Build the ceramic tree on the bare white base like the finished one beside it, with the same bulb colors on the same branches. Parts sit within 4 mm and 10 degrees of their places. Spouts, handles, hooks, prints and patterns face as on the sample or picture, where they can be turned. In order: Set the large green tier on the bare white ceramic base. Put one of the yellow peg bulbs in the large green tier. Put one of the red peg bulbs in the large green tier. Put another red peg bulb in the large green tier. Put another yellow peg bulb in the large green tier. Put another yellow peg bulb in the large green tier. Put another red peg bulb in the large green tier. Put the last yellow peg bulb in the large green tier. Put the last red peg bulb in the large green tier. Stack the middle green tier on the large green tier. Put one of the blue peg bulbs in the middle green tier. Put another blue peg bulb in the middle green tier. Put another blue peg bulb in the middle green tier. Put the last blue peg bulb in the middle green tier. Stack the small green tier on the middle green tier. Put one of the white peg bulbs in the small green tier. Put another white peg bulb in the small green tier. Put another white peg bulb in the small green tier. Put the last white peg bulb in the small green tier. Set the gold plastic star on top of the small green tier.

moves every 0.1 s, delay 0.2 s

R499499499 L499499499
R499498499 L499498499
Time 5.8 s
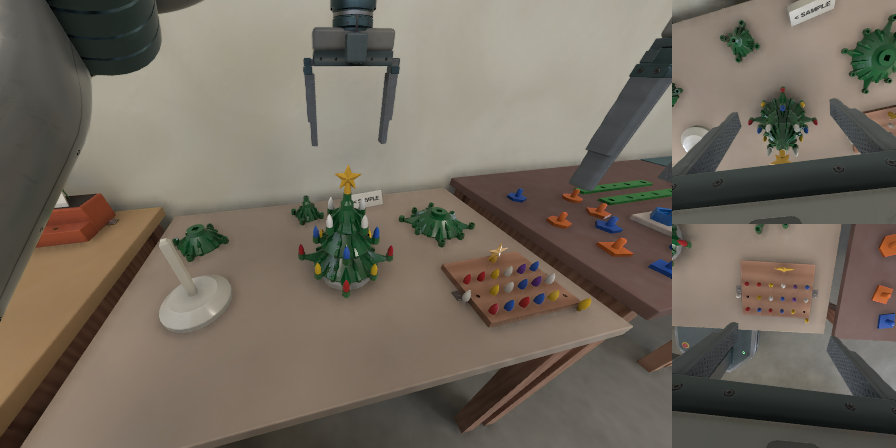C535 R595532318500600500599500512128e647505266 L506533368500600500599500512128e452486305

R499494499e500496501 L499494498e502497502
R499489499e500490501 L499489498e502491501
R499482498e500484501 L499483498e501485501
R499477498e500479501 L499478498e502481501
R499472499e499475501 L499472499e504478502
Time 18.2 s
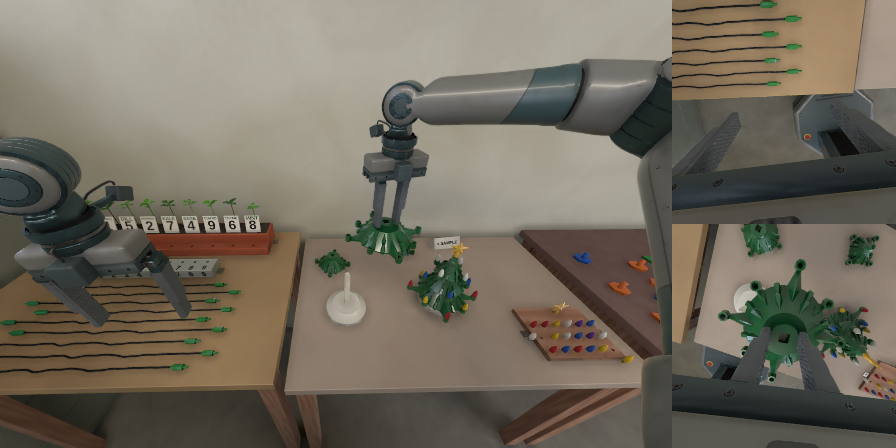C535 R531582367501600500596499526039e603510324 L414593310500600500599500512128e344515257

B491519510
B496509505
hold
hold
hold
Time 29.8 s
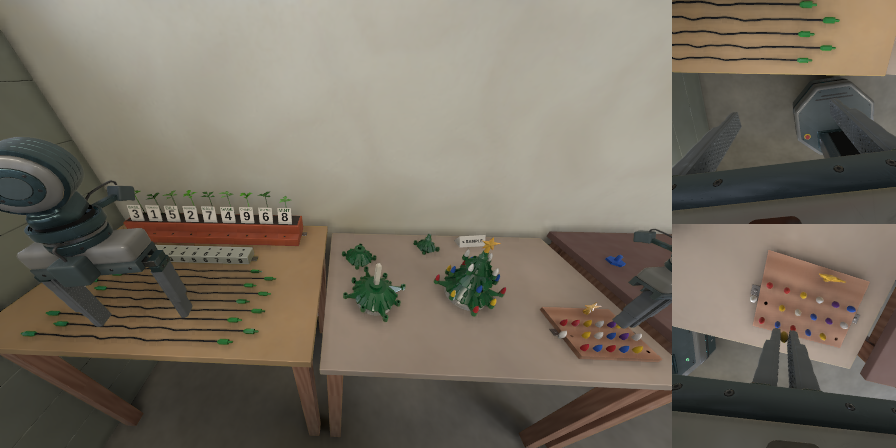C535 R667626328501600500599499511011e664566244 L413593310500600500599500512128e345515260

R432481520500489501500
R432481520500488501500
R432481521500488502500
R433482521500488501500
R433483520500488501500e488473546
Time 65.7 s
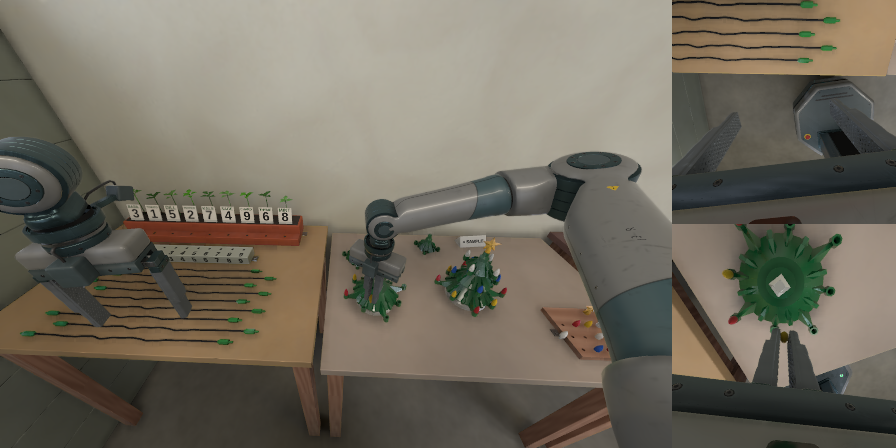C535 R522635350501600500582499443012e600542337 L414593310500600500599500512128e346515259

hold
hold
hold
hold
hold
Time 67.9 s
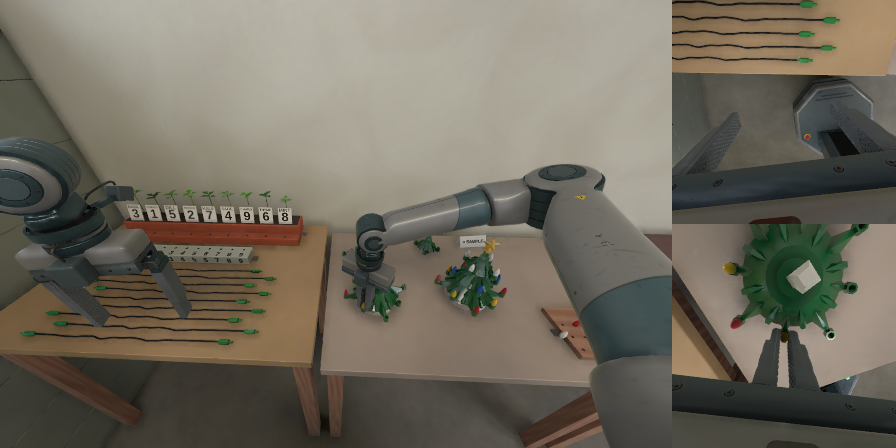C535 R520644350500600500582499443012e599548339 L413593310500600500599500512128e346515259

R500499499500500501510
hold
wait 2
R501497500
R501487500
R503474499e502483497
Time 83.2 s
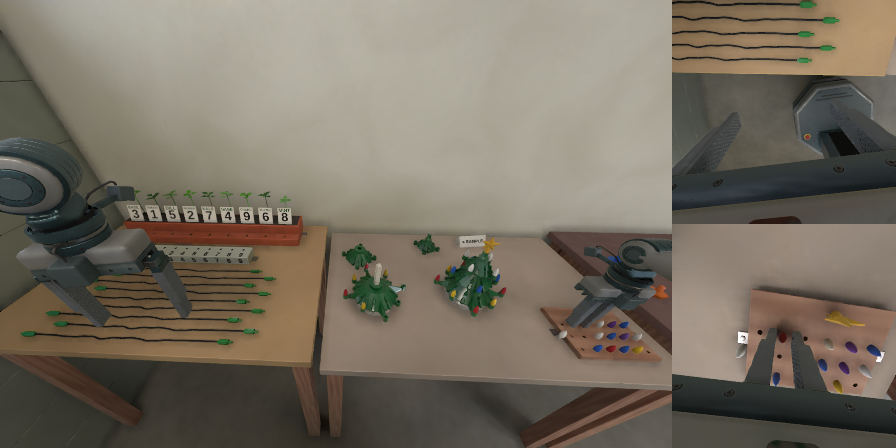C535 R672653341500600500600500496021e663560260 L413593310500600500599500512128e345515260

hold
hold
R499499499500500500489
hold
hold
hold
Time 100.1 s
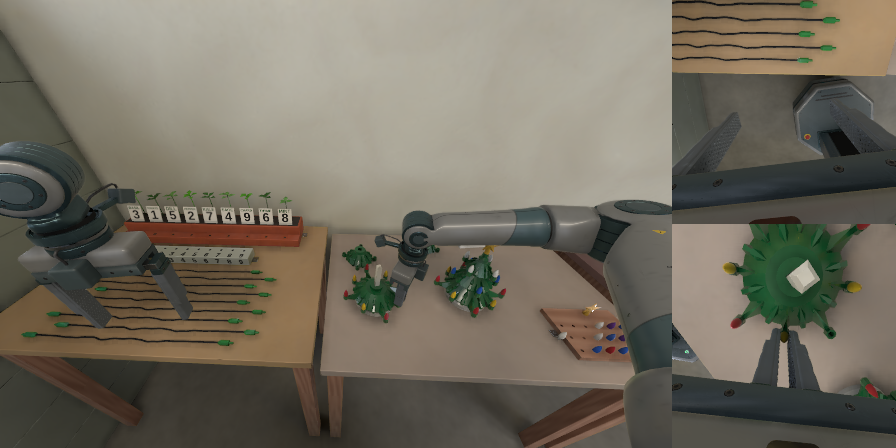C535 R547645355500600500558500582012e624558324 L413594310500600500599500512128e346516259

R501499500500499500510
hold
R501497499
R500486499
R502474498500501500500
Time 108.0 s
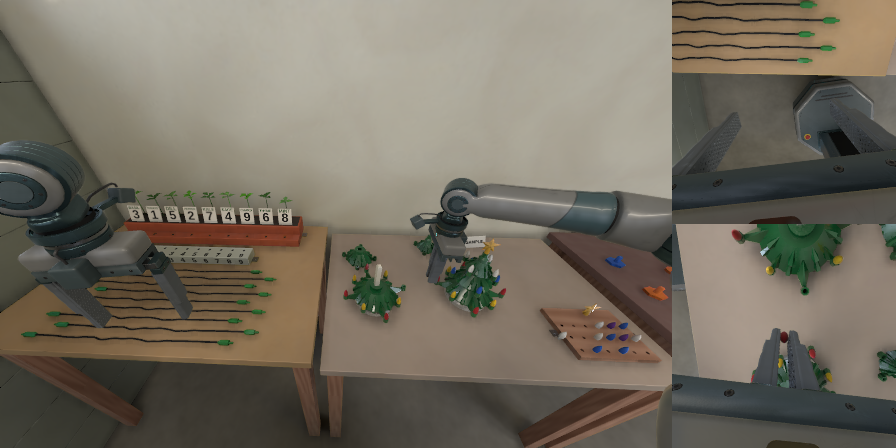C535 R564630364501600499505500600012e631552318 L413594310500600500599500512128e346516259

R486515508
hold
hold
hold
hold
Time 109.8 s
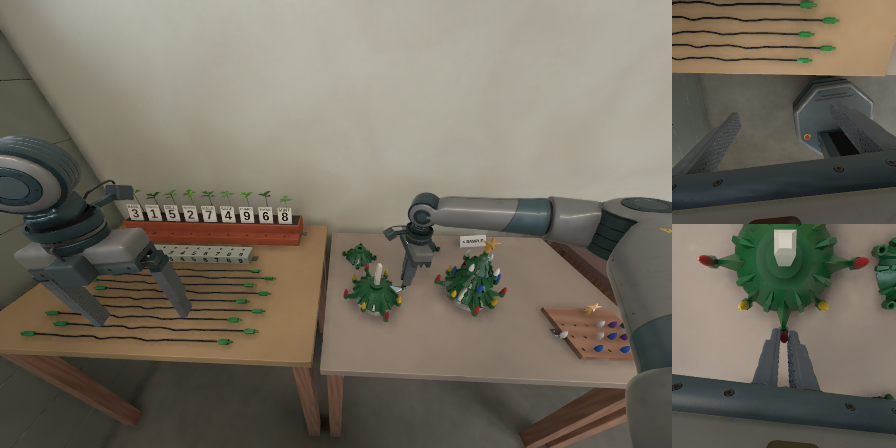C535 R555642370500600500496500600012e624557324 L413593310500600500599500512128e346516259

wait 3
R500499499500500500540
R500499499500500500540
R500499499500500500540
R500499499500500500540
R500499499500500500540
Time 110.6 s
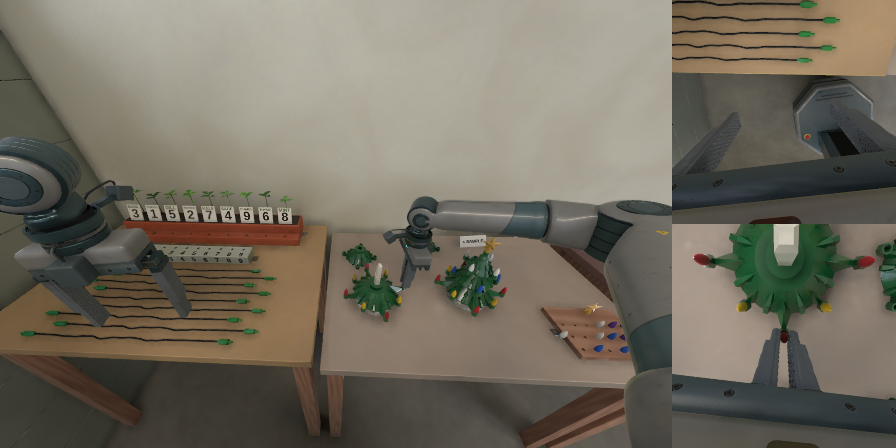C535 R555644370500600500496500600012e624558324 L413593310500600500599500512128e346516259

R500500499500500500518
hold
hold
R501492499
R501480499
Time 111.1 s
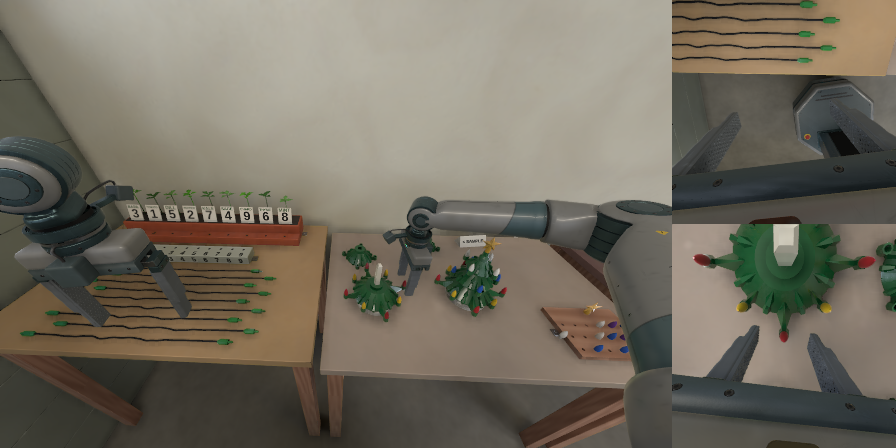C535 R555644370500600500496500600070e624558324 L413593310500600500599500512128e346516259

R497471504500503500500
R491470511500509500500
R486477518500516500500
R484485522500520500500e476492517
R483492522500522500500e475494517
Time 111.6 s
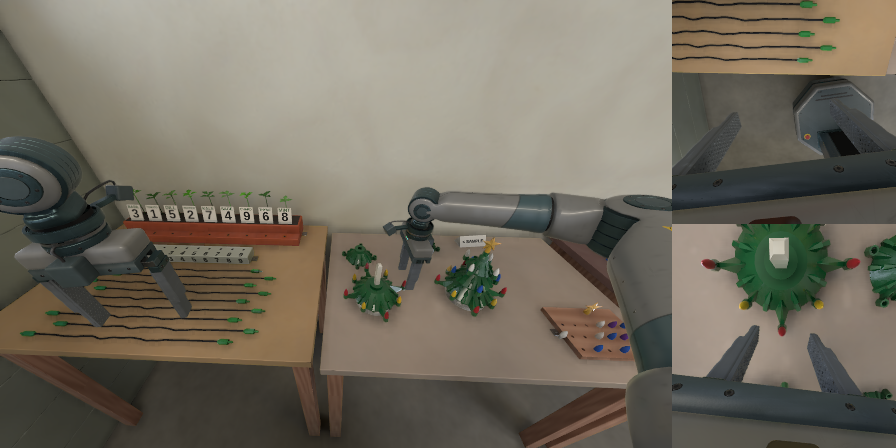C535 R553636373500600500502500600070e622554326 L413593310500600500599500512128e346516259

R484495521500523500500
R486497518500524500500
R487497517500524500500
R488499517501523500500
R488500516501523500500
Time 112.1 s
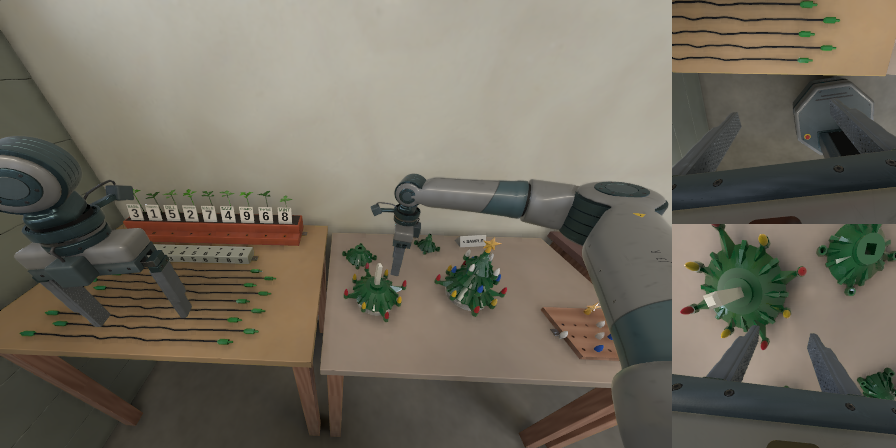C535 R547632382500600499535501594070e613552332 L413593310500600500599500512128e346516259

R488500516501523500500
R488499515500524500500
R489499515500524500500e480499510
R489499515500523500500
R489500515501523500500
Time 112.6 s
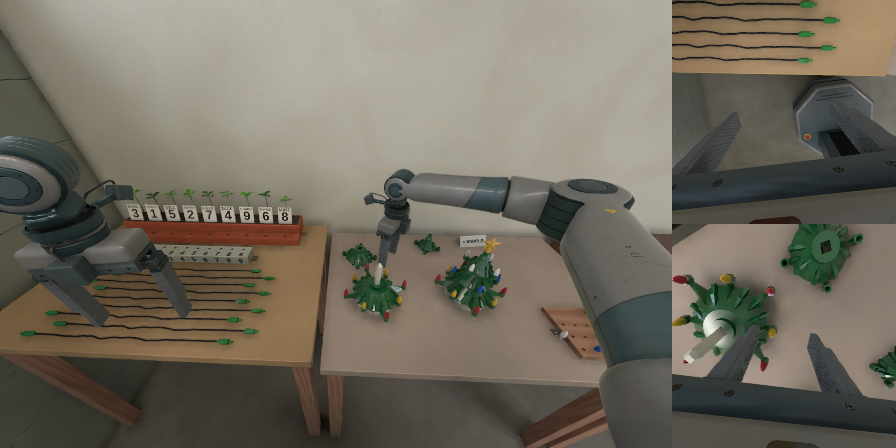C535 R541633389500600500565500576070e606553336 L413593310500600500599500512128e346516259

R489500515501523500500
R489501515501523500500
R489500515500523500500
R488500515500523500500
R488500516500524500500
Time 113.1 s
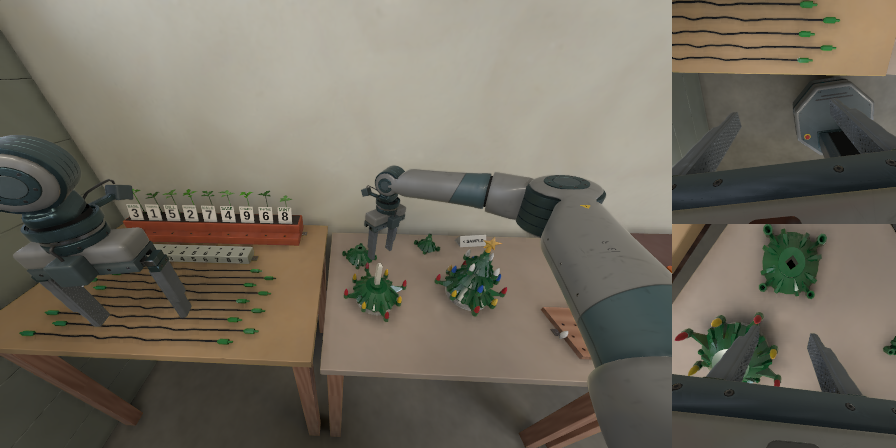C535 R537633396500600500587500550070e598553339 L413592309500600500599500512128e346516259

R488501516501524500500
R488501516501524500500e476501508
R488502517501523500500e474500508
R487502518501523500500
R486504520500523500500
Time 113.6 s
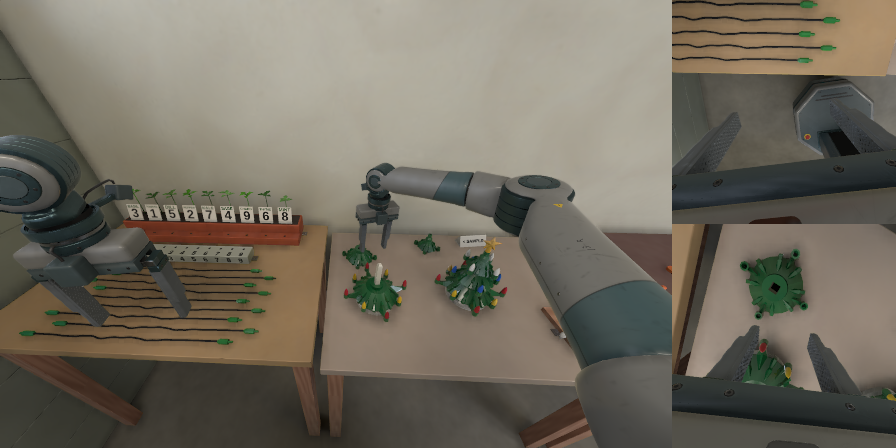C535 R531634403500600500599500516070e589554342 L413593309500600500599500512128e346516259

R484506522500523500500
R485511521500520500500
R487516518501516500500
R491515512501511500500
hold
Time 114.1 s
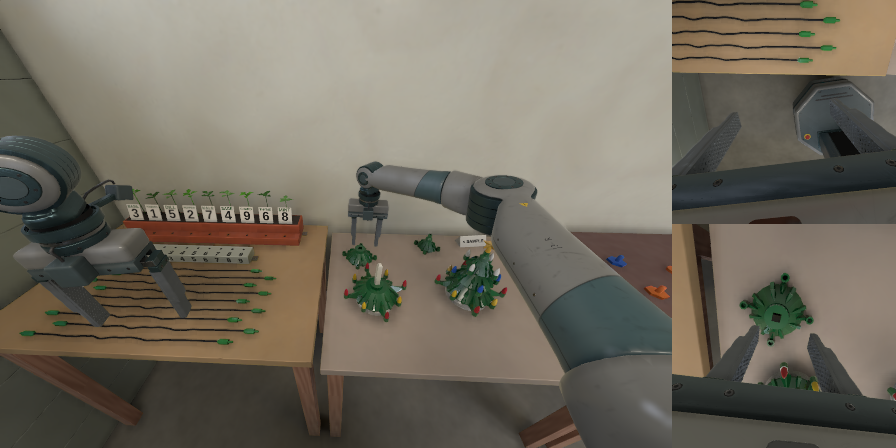C535 R525637412500600499599500484070e575558346 L414593309500600500599500512128e346516259

hold
hold
hold
hold
R501507500
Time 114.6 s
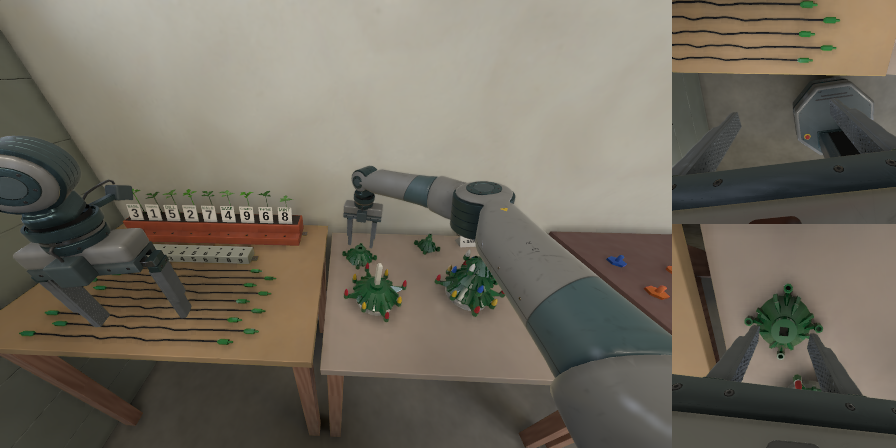C535 R523640414500600500597500477070e572559346 L414592309500600500599500512128e346516259

R501514500
R501518500
R501516500
R501510499
hold
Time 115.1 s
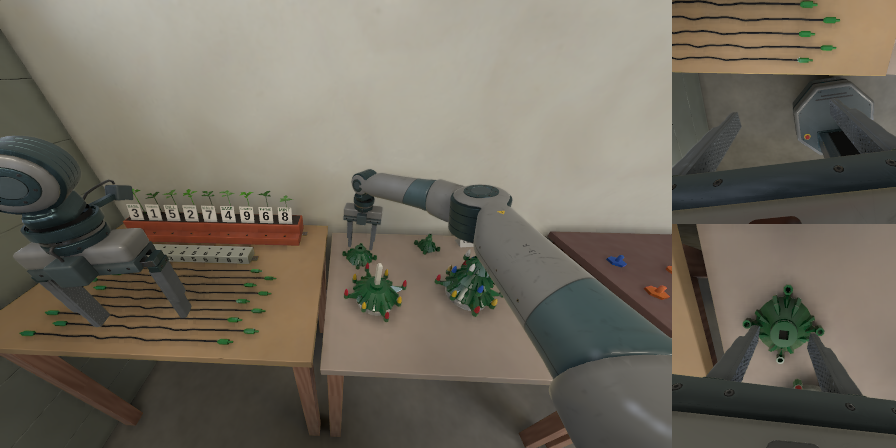C535 R523644415500600500597500477070e571563346 L413593309500600500599500512128e346516259

hold
hold
hold
R500499499500500500460
R500499499500500500460
R500499499500500500460
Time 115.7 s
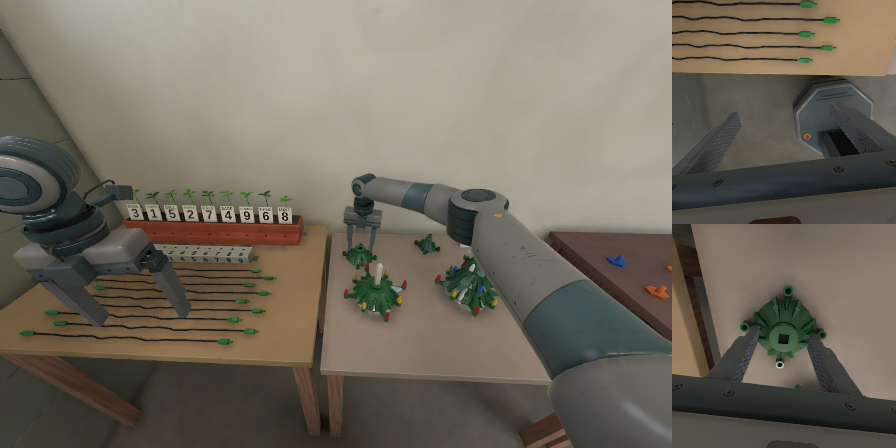C535 R523646415500600500597500477070e571563346 L414593309500600500599500512128e346516259

R501499499500500500461
R501497499
R501487498
R501473497
R502455493501499501500e510473499 Le500500502
R503442486501498501500
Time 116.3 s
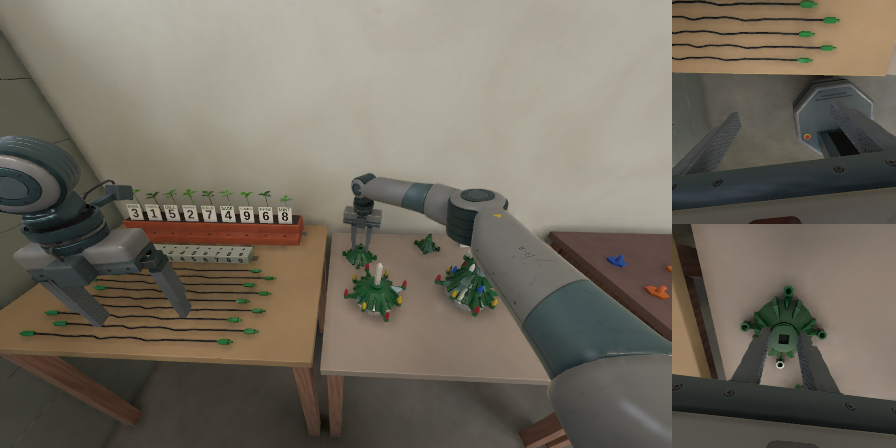C535 R523645414500600500597499477039e572562346 L414593309500600500599500512128e346516258

R505438477500497500500
R506440470500495500500
R507445462499492500500
R508449457499490500500e534471488
R509453451499488500500e535472486
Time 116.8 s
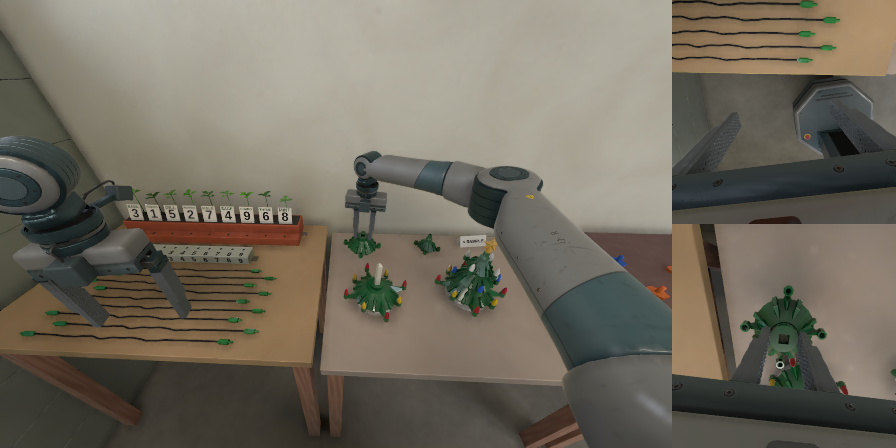C535 R524623407500600501598500481039e584547343 L414593309500600500599500512128e346516259

R510456448499487500500e534473485
R510461445499486500500e533477484
R510466444499486500500e531481484
R510479444499487500500e531489484
R510492445499488500500e528496486
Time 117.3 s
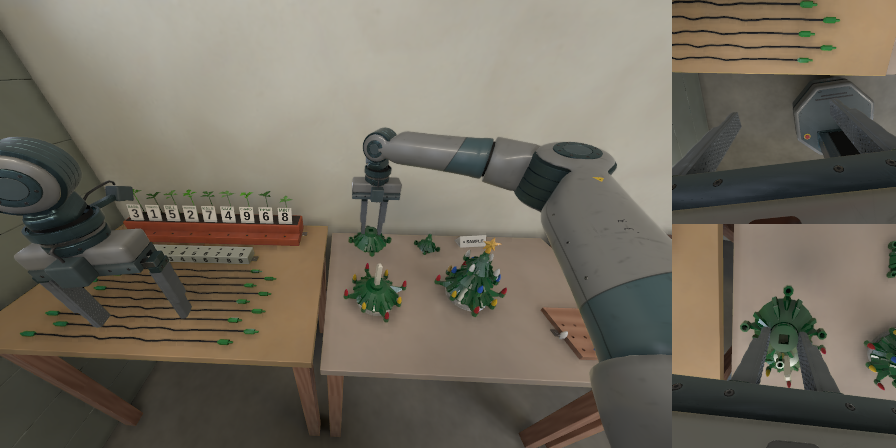C535 R528604387500600501600500499039e599536337 L413593309500600500599500512128e346516259

R509505453499491500500
R506511465499494500500
R504510479
hold
hold
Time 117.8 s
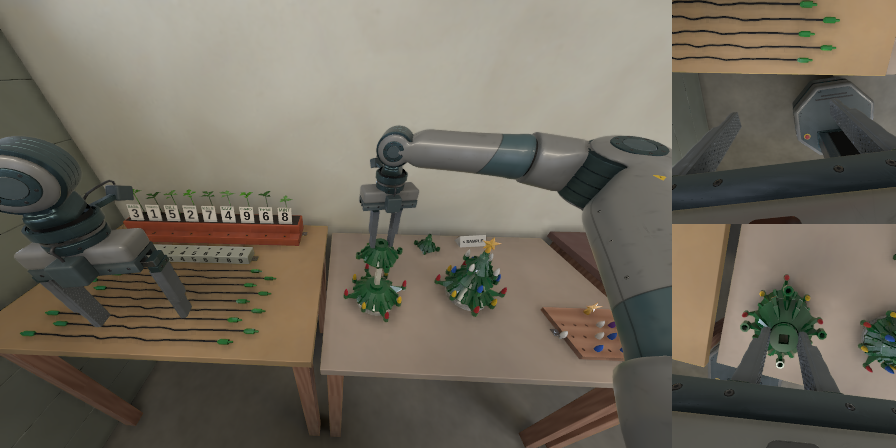C535 R531603367500600501599500513039e609536332 L413593310500600500599500512128e346516259

hold
hold
R500505499
R500513499
R500518498
R501519499
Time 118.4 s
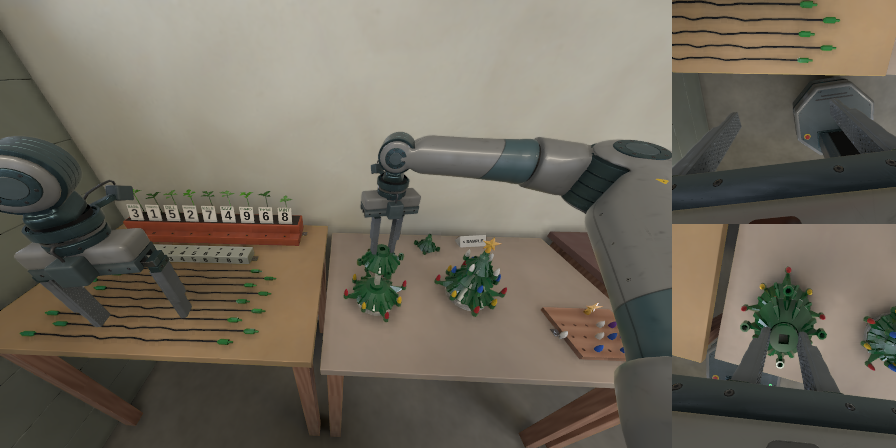C535 R531605366500600500599500514039e609537332 L413593310500600500599500512128e346516259

R501525499
R501533498
R500539498e498520504
R500539498e500520503
R501530499e498515503
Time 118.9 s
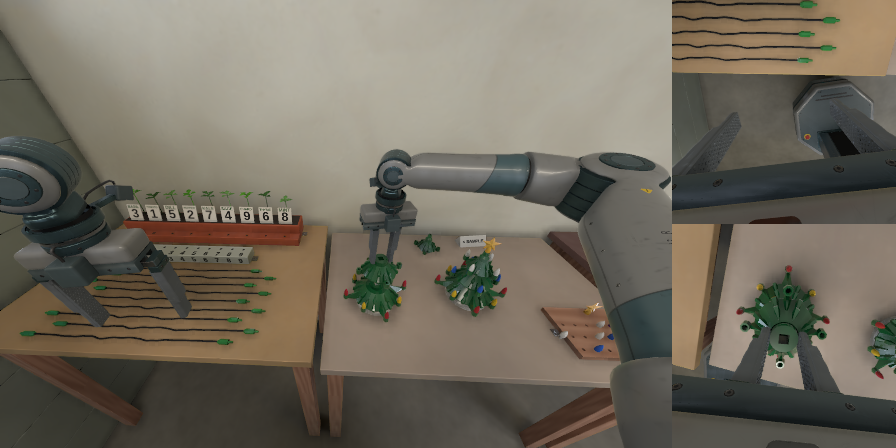C535 R531617366500600500599500514039e609544333 L413593310500600500599500512128e346516259

R501520499e499512502
R500509499e499505501
hold
hold
hold
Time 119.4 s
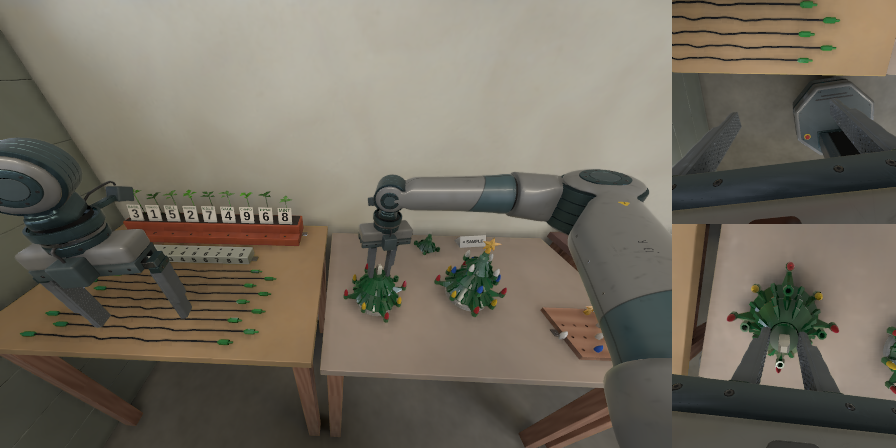C535 R531628366500600500599500514039e609548334 L413593309500600500599500512128e346516259

hold
R501501499500500500517
hold
hold
hold
R500491499
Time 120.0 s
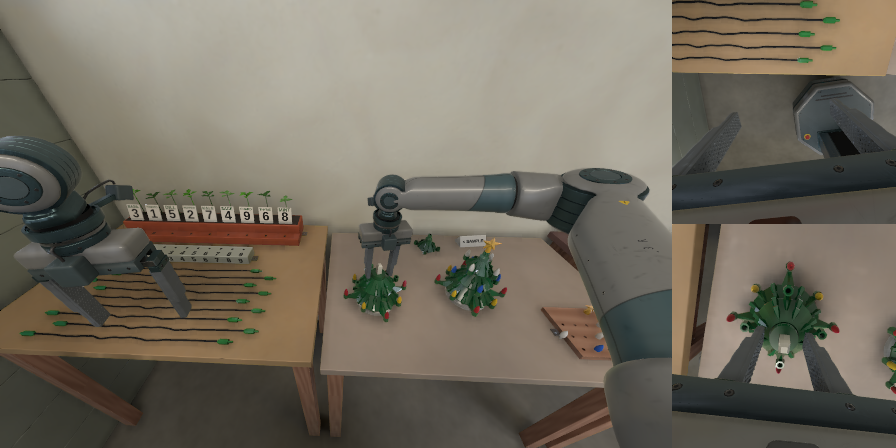C535 R531628366500600500599500514056e609548334 L413593310500600500599500512128e346516259

R500478499
R504463498
R511451496
R525451492
R541462487500501500500e536483475
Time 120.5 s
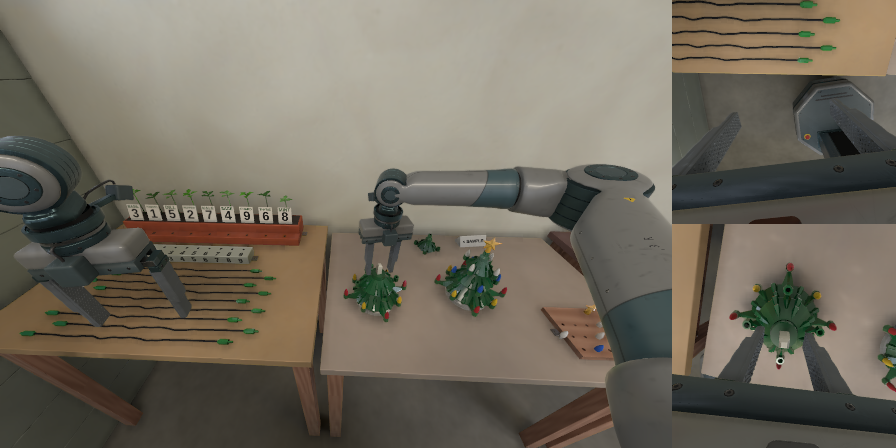C535 R532620366500600500599500514056e610544332 L413593310500600500599500512128e346516259

R555478482e547492467
R563493481500502500500e551500462
R566504479500502500500
R566511480500502500500
R565514479499502500500
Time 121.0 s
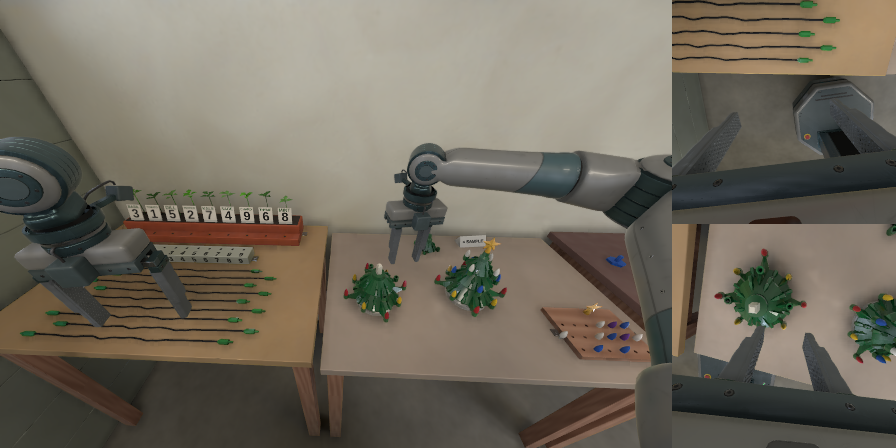C535 R551609360500600501599500512056e629540319 L413593310500600500599500512128e346516259

R564515479499503499500
R564515479
R564516479500503499500
R565516480500503500500
R565516479500503500500
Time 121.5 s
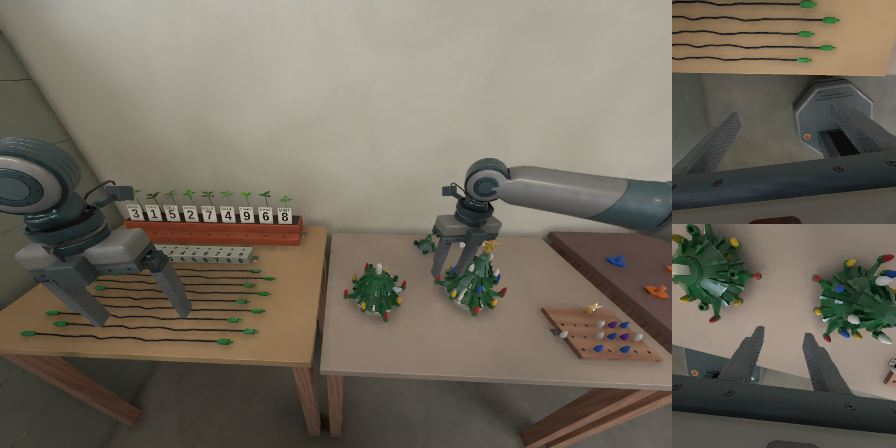C535 R578615352500600500600500509056e648548298 L413593310500600500599500512128e345516259

R565515480500503499500
R564515479500503499500
R564515480500503499500
R564515479500503499500
R564515479500503499500
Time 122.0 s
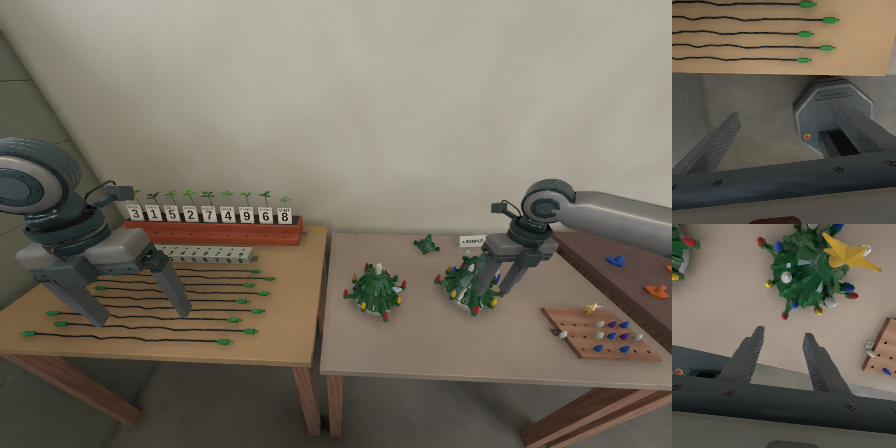C535 R606622343499600500600500504056e659555274 L413593310500600500599500512128e345516259

R564515479500503499500
R563515480500503500500
R564515480500503500500e506509460 Le500500501
R564514480500503499500
R564515480
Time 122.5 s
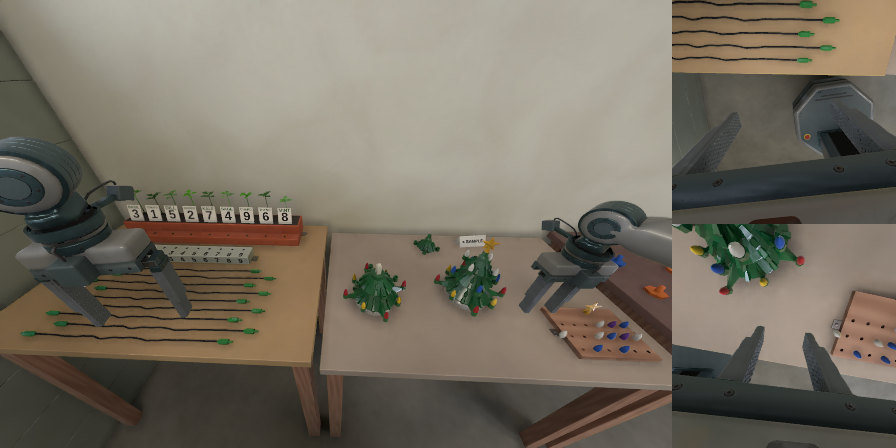C535 R633629335499600500600501500056e664558254 L413593310500600500599500512128e345516260

R563515479500502499500
R563515479500502499500
R557513481
R547510484
R531506490501501499500
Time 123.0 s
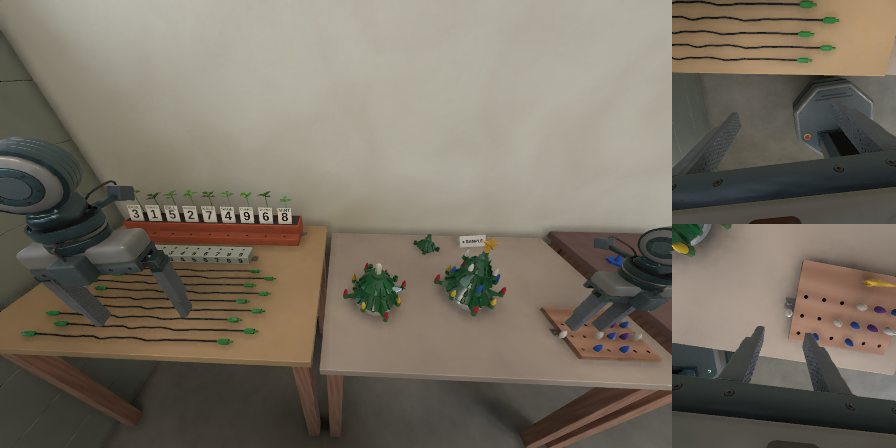C535 R660636327499600500600501497056e665561241 L413593310500600500599500512128e345516260

R516502494e500503497
Re500503499
R501499499
hold
hold
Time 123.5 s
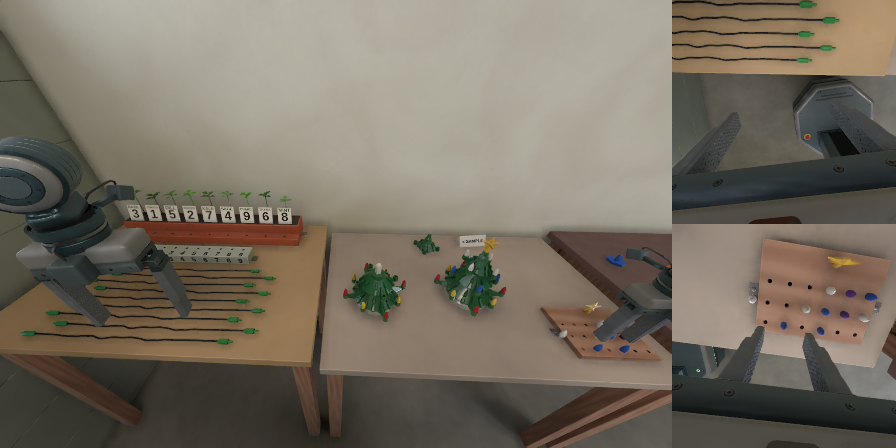C535 R671638323500600500600500496056e665561239 L413592310500600500599500512128e345516260

R499499499
hold
R498499499
hold
R498498499
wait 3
